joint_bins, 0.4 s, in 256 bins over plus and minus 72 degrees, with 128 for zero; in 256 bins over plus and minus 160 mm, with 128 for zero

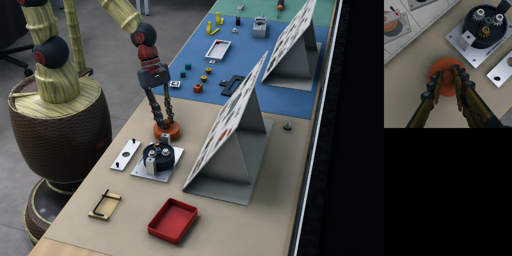R joints 0 -8 33 107 -22 29 -134, 567 -50 58, 35 -19 -92, -47 -88 0, 23. Torso joints 23. Base. Camera 1272 -1043 933, -42 68 -60, 86 51 -2

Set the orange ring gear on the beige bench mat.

128 128 128 128 127 127 129 31 128 128 128 128
